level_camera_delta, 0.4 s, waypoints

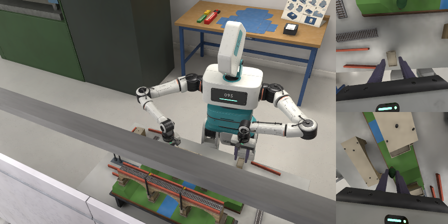R -90 1356 1179, -1 100 0, -86 -1 -50, 25. L 325 1372 1159, 0 100 0, -92 0 39, 49. Base. Camera 1444, -5 64 76, 100 8 0

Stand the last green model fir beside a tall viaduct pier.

R500505500500500500497 L500500500 B500500500
